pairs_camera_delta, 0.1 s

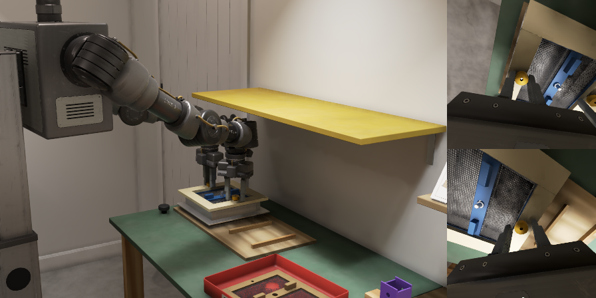R 40 159 1851, 0 97 24, 94 8 -32, 41. L -50 123 1998, 0 97 24, 60 19 -78, 26. Base. Camera 1456, 0 -97 -24

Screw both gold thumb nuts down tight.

R: position x=+0 y=+0 z=+0 rotation rx=+0.0 ry=+0.1 rz=+0.0 | L: position x=+1 y=+0 z=+1 rotation rx=+0.0 ry=+0.6 rz=+0.1 grip=-24 | base forward=+0 left=+0 turn_left=+0.0
